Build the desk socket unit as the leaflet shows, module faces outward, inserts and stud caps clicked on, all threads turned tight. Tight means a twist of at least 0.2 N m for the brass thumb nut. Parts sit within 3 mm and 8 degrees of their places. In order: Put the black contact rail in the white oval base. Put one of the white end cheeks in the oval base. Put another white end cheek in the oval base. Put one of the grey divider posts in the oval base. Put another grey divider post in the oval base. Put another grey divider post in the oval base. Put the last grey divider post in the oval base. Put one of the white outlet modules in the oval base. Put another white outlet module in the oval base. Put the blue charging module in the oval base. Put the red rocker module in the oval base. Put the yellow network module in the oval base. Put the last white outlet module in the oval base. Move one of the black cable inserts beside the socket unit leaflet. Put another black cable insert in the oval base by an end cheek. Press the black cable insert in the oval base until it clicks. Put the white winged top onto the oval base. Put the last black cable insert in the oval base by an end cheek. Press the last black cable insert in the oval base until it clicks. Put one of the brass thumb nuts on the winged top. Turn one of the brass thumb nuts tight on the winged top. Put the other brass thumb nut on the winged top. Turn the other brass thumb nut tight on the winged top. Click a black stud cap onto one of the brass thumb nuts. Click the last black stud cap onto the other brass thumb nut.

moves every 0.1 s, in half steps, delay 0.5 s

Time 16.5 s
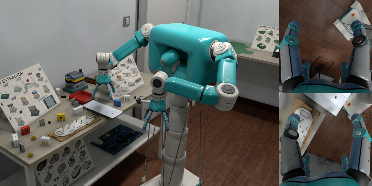C525 R453680637500600500566500425126t500427623i572500623m500572623r428500623e456652704 L525673549500600500434500575126t500573623i573500623m500427623r427500623e595628533

R502498500e484506496 L502498500e496518496
Re488504498 Le496514496
Re490502498 Le496512498
R500498500e492502500 Le496510498
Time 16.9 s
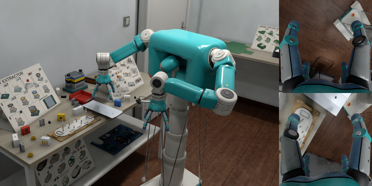C525 R453680637500600500566500425126t500427623i572500623m500572623r428500623e451653704 L525673550500600500434500575126t500573623i573500623m500427623r427500623e594633531

Re494502500
hold
R502498502
hold
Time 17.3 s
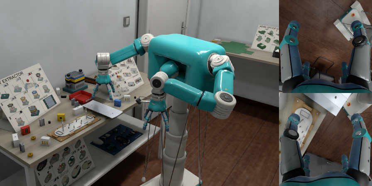C525 R453680637500600500566500425126t500427623i572500623m500572623r428500623e447655703 L525673549500600500434500575126t500573623i573500623m500427623r427500623e593637530

hold
hold
R498472502t500507500i494500500m500494500r506500500e488476502
R490450510500504500500t500512500i488500500m500488500r512500500e480456508
R457458539500506500500t500511500i489500500m500489500r511500500
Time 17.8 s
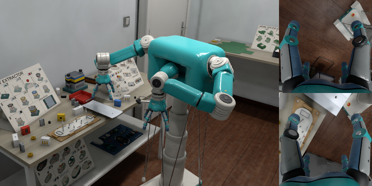C525 R453680637500600500566500425126t500427623i572500623m500572623r428500623e446655703 L525673549500600500434500575126t500573623i573500623m500427623r427500623e592639530

R421480568500506500500t500509499i490500499m500490499r510500499
R404494584500506500500t500506500i490500500m500490500r510500500
R402498586500506500500t500505500i489500500m500489500r511500500
R402498584500506500500t500505500i488500500m500488500r512500500
R402496584500506502500t500506500i489500500m500489500r511500500
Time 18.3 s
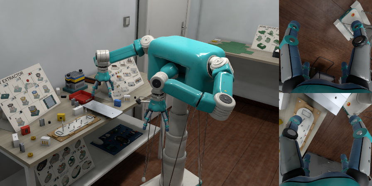C525 R452675637500600500565500424119t500434624i566500624m500566624r434500624e444650704 L525673549500600500434500575126t500573623i573500623m500427623r427500623e592639530

R402498584500506502500t500507500i489500500m500489500r511500500
R402498584500506500500t500508500i488500500m500488500r512500500
R402496584500506500500t500509500i489500500m500489500r511500500
R402496584500506502500t500509500i495500500m500495500r505500500
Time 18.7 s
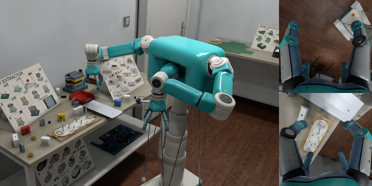C525 R433673654501600500562499421096t500444623i553500623m500553623r447500623e442644721 L525673549500600500434500575126t500573623i573500623m500427623r427500623e592639530

R404498584500506502500t500511500i495500500m500495500r505500500
R410498588502506502500t500503500i494500499m500494499r506500499
R428498601502508502500t500513496i477500492m500477492r523500492
R452498615500508500500t500504499i498500499m500498499r502500499
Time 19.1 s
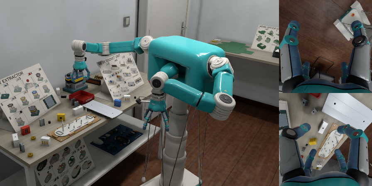C525 R411673672501600499558499419075t500452623i540500623m500540623r460500623e444639734 L525673549500600500434500575126t500573623i573500623m500427623r427500623e592639530

R486498622500506500500t500513497i487500496m500487496r513500496 L502498502
R514498626500506502500t500499502i511500503m500511503r489500503
R534496625500506502500
R540496621500506500500
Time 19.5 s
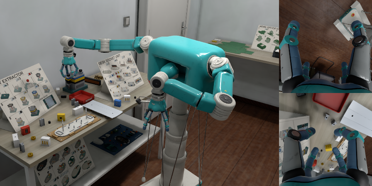C525 R390673690501600499554499416056t500463623i533500623m500533623r467500623e444634737 L525673549500600500434500575126t500573623i573500623m500427623r427500623e592639530

R538496605500506500500
R532498589500506500500
R530500581e543464543
R532500583502504498500e543494541
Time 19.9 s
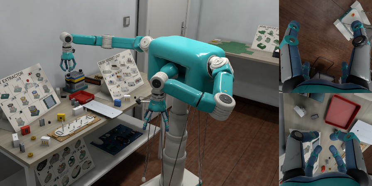C525 R385673716500600499550499413035t500473621i521500620m500521620r479500620e449630749 L525673549500600500434500575126t500573623i573500623m500427623r427500623e592639530

R534500591502504498500e543512541
R536500599500506500500e545518543
R538498611500506500500
R542500619502506500500
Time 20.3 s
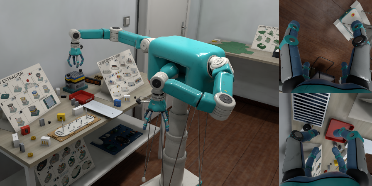C525 R393673740499600499546499411050t500468623i532500623m500532623r468500623e461620766 L525673549500600500434500575126t500573623i573500623m500427623r427500623e592639530

R542508623502508500500
R538528609500508500500
R528568579500508498500
R517602546502506498500
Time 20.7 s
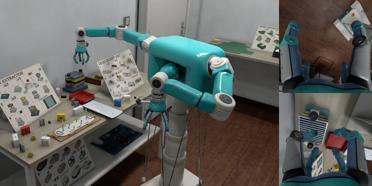C525 R400673759500600499543499410050t500468623i532500623m500532623r468500623e471621775 L525673549500600500434500575126t500573623i573500623m500427623r427500623e592639530

R506618520502506500500
R502612504
R500588500500502502500
R500556500
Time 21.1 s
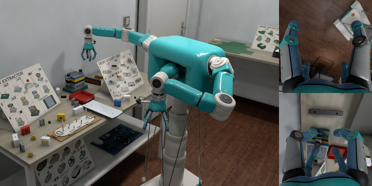C525 R409676784499600499538499407050t500468623i532500623m500532623r468500623e482626782 L525673549500600500434500575126t500573623i573500623m500427623r427500623e592639530

R500526500500502500500
hold
hold
R502496500
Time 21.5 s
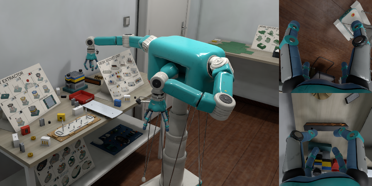C525 R411700790500600500534499406050t500468623i532500623m500532623r468500623e483638781 L525673549500600500434500575126t500573623i573500623m500427623r427500623e592639530

hold
hold
hold
hold
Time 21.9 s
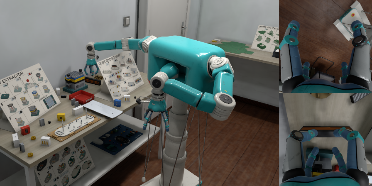C525 R411708790500600500533500406050t500468623i532500623m500532623r468500623e482642780 L525673549500600500434500575126t500573623i573500623m500427623r427500623e592639530

R502496502
hold
hold
hold
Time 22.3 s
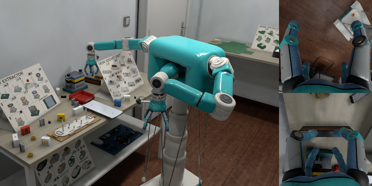C525 R411707790500600500533500406050t500468623i532500623m500532623r468500623e482642780 L525673549500600500434500575126t500573623i573500623m500427623r427500623e592639530

Re498486502
R500496500e494466504
Re488452502
Re490452500
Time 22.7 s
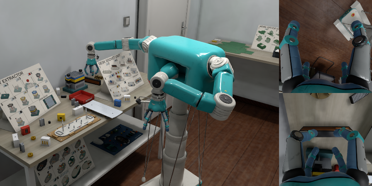C525 R411707790500600500533500406050t500468623i532500623m500532623r468500623e482642780 L525673549500600500434500575126t500573623i573500623m500427623r427500623e592639530

Re484450496
R502500500e484456494
Re482456490
Re484464488
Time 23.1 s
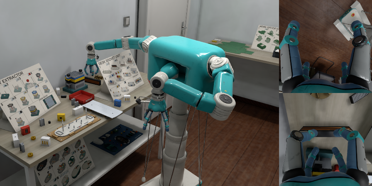C525 R411707790500600500533500406050t500468623i532500623m500532623r468500623e482638781 L525673549500600500434500575126t500573623i573500623m500427623r427500623e592639530

hold
hold
hold
hold
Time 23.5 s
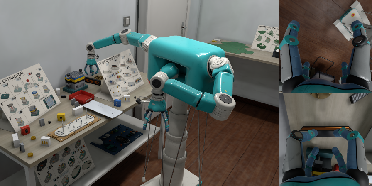C525 R411707790500600500533500406050t500468623i532500623m500532623r468500623e478628780 L525673549500600500434500575126t500573623i573500623m500427623r427500623e592639530

hold
R502520500
R504544498
R502548498
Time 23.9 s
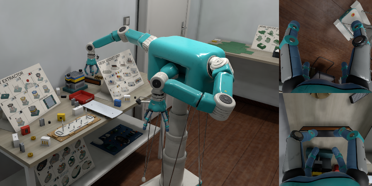C525 R411707790500600500533500405050t500468623i532500623m500532623r468500623e476623779 L525673549500600500434500575126t500573623i573500623m500427623r427500623e592639530

R500538498
R502528500
R502520500
R500510500
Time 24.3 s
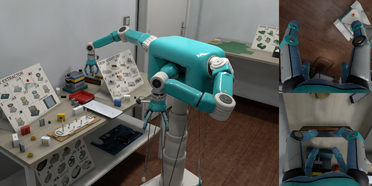C525 R411709790500600500533500406050t500468623i532500623m500532623r468500623e476625779 L525673549500600500434500575126t500573623i573500623m500427623r427500623e592639530

hold
hold
hold
Rt500509500i492500501m500492501r508500501
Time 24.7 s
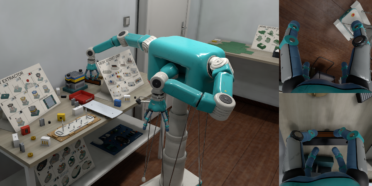C525 R412718789500600500533500406050t500468623i532500623m500532623r468500623e476632778 L525673549500600500434500575126t500573623i573500623m500427623r427500623e592639530

Rt500512500i489500501m500489501r511500501
Rt500511500i488500500m500488500r512500500
Rt500509497i487500495m500487495r513500495
Rt500519490i473500485m500473485r527500485
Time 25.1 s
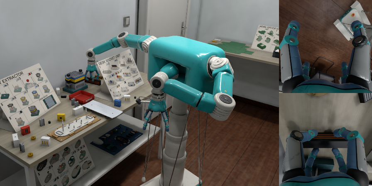C525 R412720789500600500533500406050t500468623i532500623m500532623r468500623e476634778 L525673549500600500434500575126t500573623i573500623m500427623r427500623e592639530

Rt500513493i483500491m500483491r518500491
Rt500512494i484500492m500484492
Rt500515492i480500489m500480489r521500489
Rt500516492i478500488m500478488r522500488
